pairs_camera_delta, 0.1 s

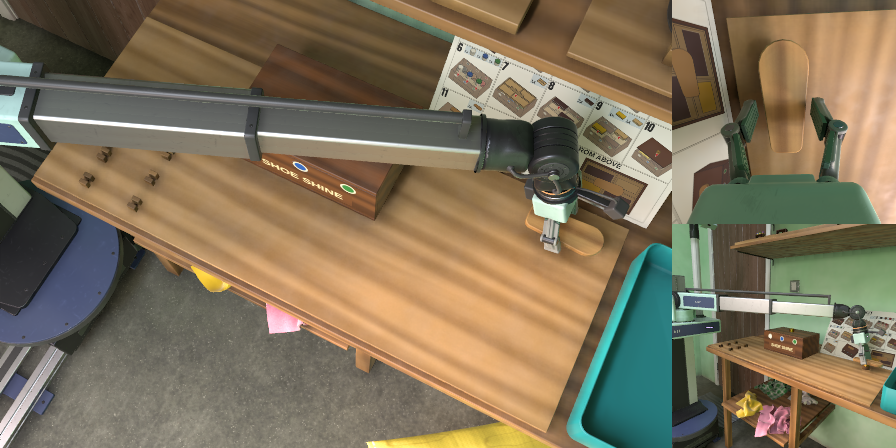R 370 5 1261, 30 47 83, -46 83 -31, 64. Base. Camera 1236, -2 -36 -93

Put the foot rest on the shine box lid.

position x=+0 y=+0 z=+0 rotation rx=-0.1 ry=+0.0 rz=+0.0 grip=-31
